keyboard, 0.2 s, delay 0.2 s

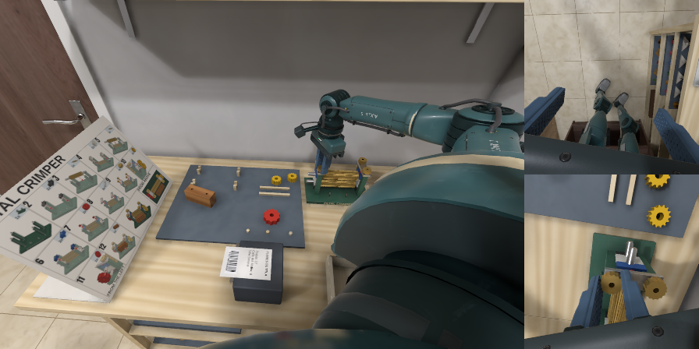R 186 465 570, 0 100 0, -31 0 95, 23. L -466 295 -59, 0 100 0, 32 0 95, 110. Base. Head -42 41. Camera 593, 0 66 75, 100 0 0

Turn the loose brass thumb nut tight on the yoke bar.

R> e25 x23
